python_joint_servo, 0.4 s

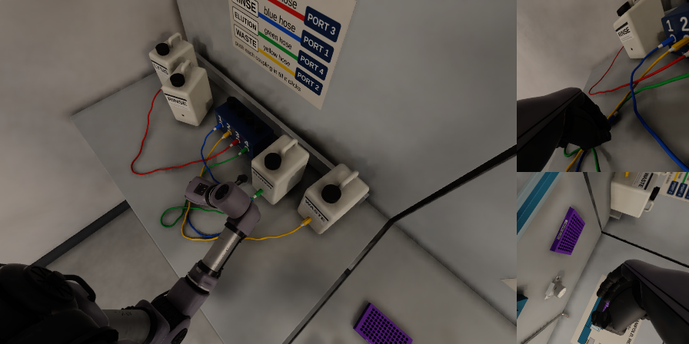R joints -60 8 138 -70 -30 0, 238 -369 1029, 42 -85 -33, 88 47 -9, 24, tips 15 27 124, 22 66 125, 5 66 125, -11 40 66, -27 38 59. L joints -4 -8 103 -56 -97 87, 352 361 896, 0 19 -98, 9 -98 -19, 0, tips 15 -42 124, 21 -54 126, 5 -58 125, -11 -40 66, -27 -38 59. Torso joints 527. Base. Head 36 62. Camera 212 38 1621, 38 28 -88, 59 -81 0
right.servo_j([-1.049, 0.143, 2.407, -1.229, -0.526, 0.008])
right.gripper.move(0.024)
right.move_thumb(0.015, 0.027, 0.124)
right.move_index(0.022, 0.066, 0.125)
right.move_middle(0.005, 0.066, 0.125)
right.move_ring(-0.011, 0.040, 0.066)
right.move_little(-0.027, 0.038, 0.059)
left.servo_j([-0.075, -0.142, 1.789, -0.985, -1.699, 1.518])
left.gripper.move(0.000)
left.move_thumb(0.015, -0.042, 0.124)
left.move_index(0.021, -0.054, 0.126)
left.move_middle(0.005, -0.058, 0.125)
left.move_ring(-0.011, -0.040, 0.066)
left.move_little(-0.027, -0.038, 0.059)
torso.move(0.527)
base.move(0.000, 0.000, 0.000)
head.move(0.629, 1.083)

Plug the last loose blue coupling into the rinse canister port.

right.servo_j([-1.048, 0.139, 2.407, -1.229, -0.524, 0.005])
left.servo_j([-0.030, -0.119, 1.704, -0.991, -1.757, 1.628])
left.gripper.move(0.022)
left.move_thumb(0.015, -0.027, 0.124)
left.move_index(0.022, -0.066, 0.125)
left.move_middle(0.005, -0.066, 0.125)
left.move_ring(-0.012, -0.040, 0.066)
head.move(0.626, 1.083)
